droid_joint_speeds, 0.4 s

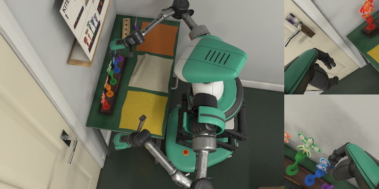R joints 115 60 -90 117 57 -70 65, 592 -182 949, 20 3 -98, 98 -2 20, 4, tips 15 37 124, 23 56 125, 6 56 125, -10 42 57, -22 41 53. L joints 138 96 -108 133 77 -73 35, 458 320 933, 0 0 -100, -100 6 0, 26, tips 15 -26 124, 24 -67 126, 7 -67 125, -10 -41 66, -21 -39 60. Torso joints 148. Base. Camera 278 706 2293, 8 -44 -89, -99 -14 -2

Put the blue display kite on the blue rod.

[0.00, -0.04, 0.00, -0.04, 0.02, -0.04, 0.01, 1.00, 0.000, 0.000, 0.000, 0.000, 0.000, 0.000, 0.000, 0.000, 0.000, 0.000, 0.000, 0.000, 0.000, 0.000, 0.000, 0.00, 0.00, 0.00, 0.00, 0.00, 0.00, 0.00, 0.73, 0.000, 0.000, 0.000, 0.000, 0.000, 0.000, 0.000, 0.000, 0.000, 0.000, 0.000, 0.000, 0.000, 0.000, 0.000, 0.000, 0.000, 0.000, 0.000]
